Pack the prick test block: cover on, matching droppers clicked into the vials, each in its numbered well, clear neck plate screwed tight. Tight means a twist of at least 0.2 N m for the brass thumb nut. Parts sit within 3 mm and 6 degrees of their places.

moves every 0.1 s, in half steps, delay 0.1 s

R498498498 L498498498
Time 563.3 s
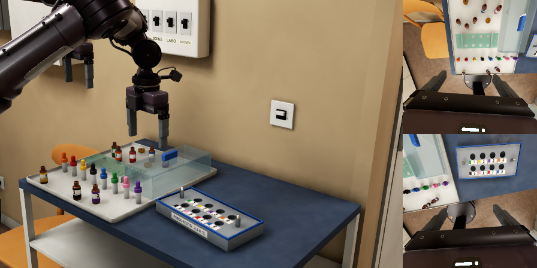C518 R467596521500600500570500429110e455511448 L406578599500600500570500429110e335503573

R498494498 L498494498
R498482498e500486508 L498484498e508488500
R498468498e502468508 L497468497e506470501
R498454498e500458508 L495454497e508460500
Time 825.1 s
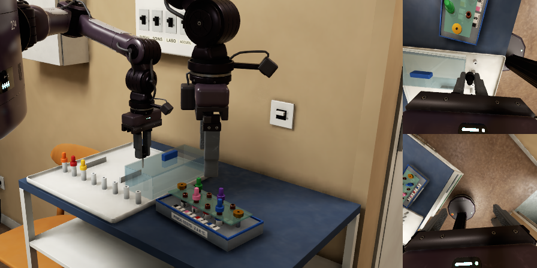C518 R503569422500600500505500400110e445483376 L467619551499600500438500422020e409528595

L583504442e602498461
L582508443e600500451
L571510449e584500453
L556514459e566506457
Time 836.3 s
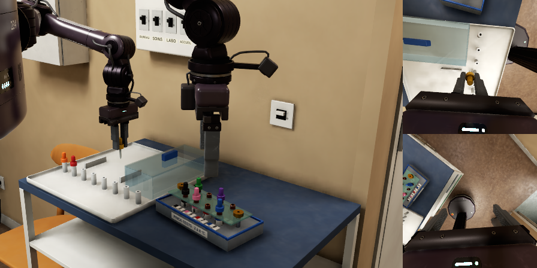C518 R503569422500600500505500400110e445483376 L446618569500600500437500423020e385528598

L590488445
L591490447500500500500
L591490447
Re502502502 L590492445e609492465
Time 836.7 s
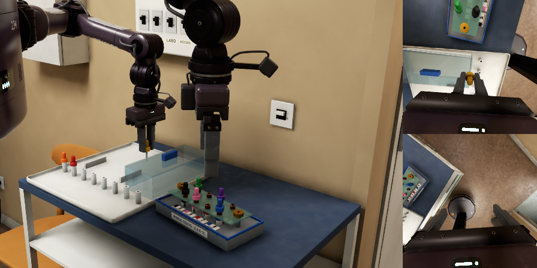C518 R503569423500600500505500400110e445483376 L467616558500600500436500423020e410528595

L590496445e607480456
L592498445e604470444
L590506445e602466434
L589508449e591480430
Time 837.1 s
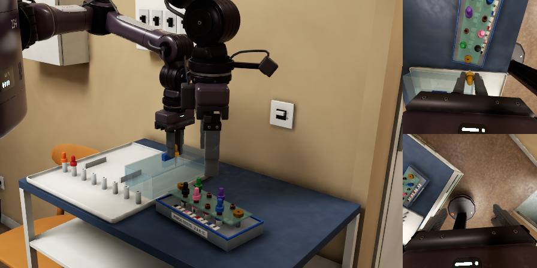C518 R503570422500600500505500400110e445483376 L488616546499600500436500423020e433523583

L580514454500502498500
L565526461
L543528474
L522526487
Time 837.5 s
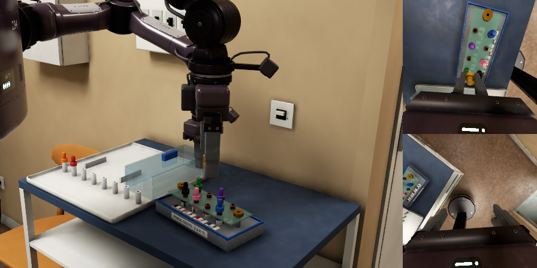C518 R503569422500600500505500400110e445483376 L505621537500600500435500424020e446524571

L505522497
L498516498
L496510499
L498506500
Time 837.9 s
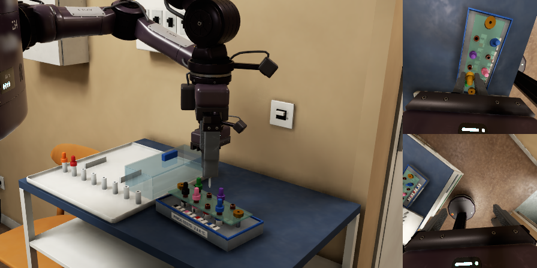C518 R503569422500600500505500400110e445483376 L507625536500600500435500424020e448526570

L498502500
hold
hold
hold
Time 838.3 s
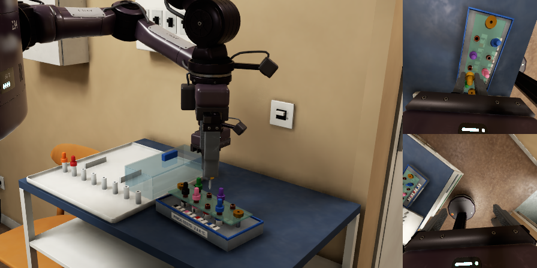C518 R503569422500600500505500400110e445483376 L507626536500600500435500424020e448526570

hold
hold
L496498501
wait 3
L498514498
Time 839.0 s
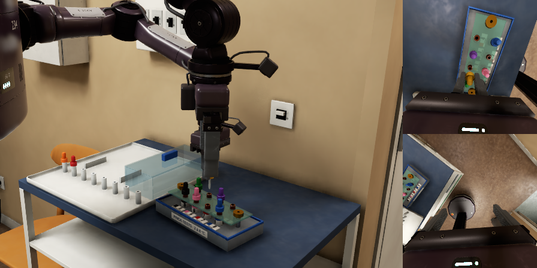C518 R503569422500600500505500400110e445483376 L507626536500600500435500424020e447526570

L497528497
L496538499
L498540500
L498536500
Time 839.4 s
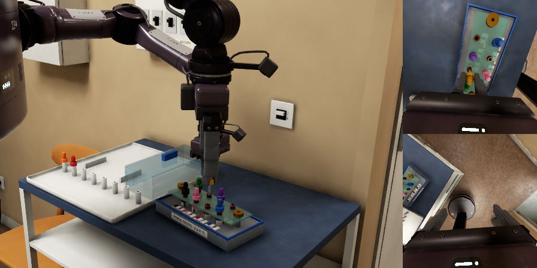C518 R503569422500600500505500400110e445483376 L507633536500600500436500424020e449531568

L496530499
L496522499e513506485
L498516498e511506485
L496516501
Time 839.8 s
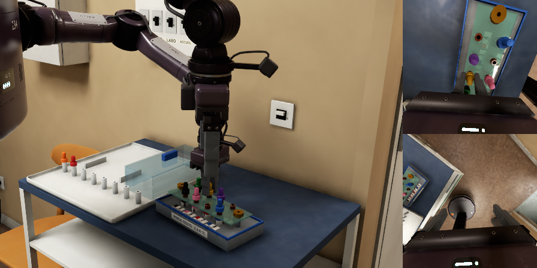C518 R503569422500600500505500400110e445483376 L507638536500600500436500424020e450532567

L496514501
L496508501
L496500501
L496494501
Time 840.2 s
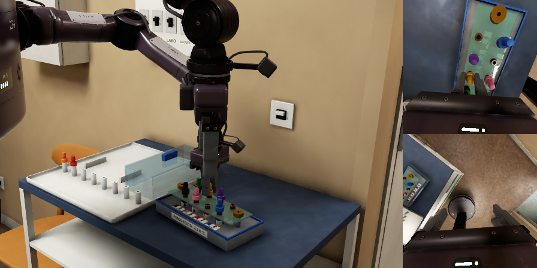C518 R503570422500600500505500400110e445483376 L507638536500600500436500424020e449532567

L496490501
hold
hold
hold
